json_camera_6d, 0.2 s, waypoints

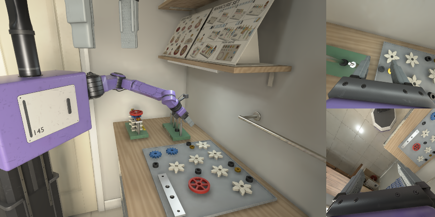R -79 -103 288, -1 95 30, 39 -28 88, 94. L 152 80 1144, 59 67 46, 36 29 -89, 58. Base. Camera 572, 1 -95 -30
{"right": {"position": [-0.079, -0.103, 0.288], "rotation": [-0.919, -0.128, 0.372, 0.393, -0.276, 0.877], "gripper": 0.094}, "left": {"position": [0.152, 0.080, 1.144], "rotation": [0.722, -0.688, 0.072, 0.362, 0.286, -0.887], "gripper": 0.058}, "base": [0.000, 0.000, 0.000]}

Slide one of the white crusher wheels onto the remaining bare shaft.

{"right": {"position": [-0.079, -0.103, 0.288], "rotation": [-0.920, -0.129, 0.371, 0.393, -0.276, 0.877], "gripper": 0.094}, "left": {"position": [0.189, 0.140, 1.130], "rotation": [0.720, -0.691, 0.067, 0.356, 0.284, -0.890], "gripper": 0.058}, "base": [0.000, 0.000, 0.000]}
